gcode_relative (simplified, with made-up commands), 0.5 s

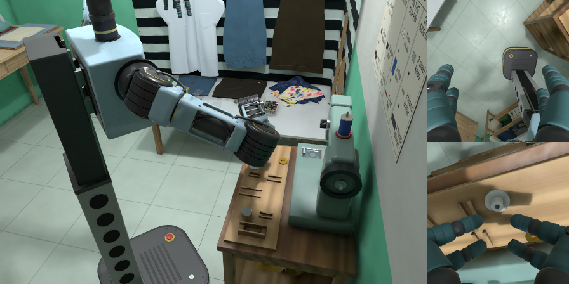R 439 -184 42, 11 -18 -98, 86 51 0, 29, tips 19 -24 109, 19 21 109, -19 20 109, -19 -22 109. L 381 293 474, 0 0 -100, 0 -100 0, 112, tips 19 66 131, 19 -66 131, -19 -66 131, -19 66 131. Base. Camera -116 -927 819, 36 72 -59, 87 -48 -5

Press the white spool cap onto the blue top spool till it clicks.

T1 G91 G1 X-0.3 Y0.0 Z-21.4 A-0.1 B0.2 C-0.1 S20.9
T1 M100 (thumb) 0.0 2.4 -1.4
T1 M100 (index) 0.0 -4.5 -1.8
T1 M100 (middle) 0.0 -3.0 -1.8
T1 M100 (ring) 0.0 4.4 -1.8
